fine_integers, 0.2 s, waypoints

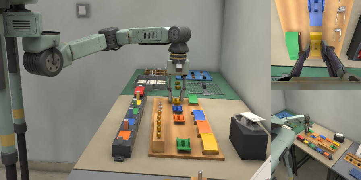R 732 -74 34, -1 -1 -100, -95 33 0, 34. Base. Camera 287 -1147 350, 24 94 -25, 97 -25 1
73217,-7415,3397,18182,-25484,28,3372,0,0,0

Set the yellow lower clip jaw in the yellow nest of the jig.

72014,-7763,5783,18088,-25551,39,0,-16,10,1
